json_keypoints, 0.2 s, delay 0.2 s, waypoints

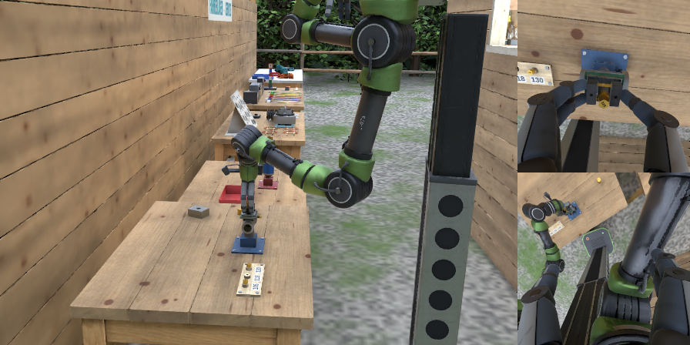R 248 -235 1581, 4 2 -100, -26 -97 -3, 126, tips 0 -75 146, 12 74 147, -12 74 147. L 472 -5 992, 0 0 -100, 18 -98 0, 44, tips 0 31 145, 12 -30 147, -12 -30 147. Base. Camera 50 1556 1544, 23 -94 -27, -97 -25 1
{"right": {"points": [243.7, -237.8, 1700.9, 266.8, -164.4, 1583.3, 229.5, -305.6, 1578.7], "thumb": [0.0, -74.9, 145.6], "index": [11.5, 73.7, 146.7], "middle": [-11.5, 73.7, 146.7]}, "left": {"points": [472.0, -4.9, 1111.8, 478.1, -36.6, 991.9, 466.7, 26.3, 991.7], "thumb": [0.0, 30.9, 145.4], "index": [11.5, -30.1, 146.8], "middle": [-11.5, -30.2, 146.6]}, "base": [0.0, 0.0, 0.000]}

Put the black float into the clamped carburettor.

{"right": {"points": [243.7, -238.1, 1700.8, 267.0, -164.9, 1583.2, 229.6, -306.0, 1578.7]}, "left": {"points": [471.9, -6.0, 1105.2, 476.5, -30.2, 985.1, 468.0, 19.4, 985.3], "thumb": [0.0, 24.9, 143.8], "index": [11.5, -24.2, 145.8], "middle": [-11.5, -24.3, 145.6]}, "base": [0.3, -0.6, -0.001]}
